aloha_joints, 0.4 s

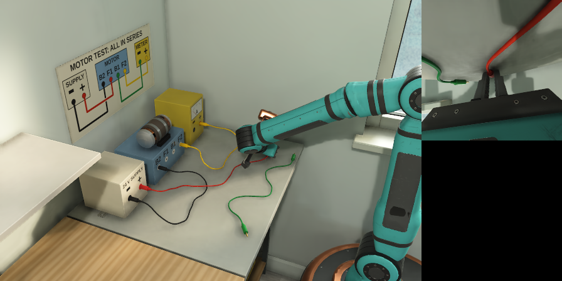R joints 9 -3 128 -53 74 123, 494 -239 15, -22 -75 -63, 96 -28 0, 13. Camera 270 1042 854, 29 -80 -52, -94 -34 0
[0.151, -0.059, 2.242, -0.930, 1.286, 2.143, 0.11]

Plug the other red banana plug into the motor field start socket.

[0.149, -0.069, 2.235, -0.929, 1.292, 2.125, 0.00]
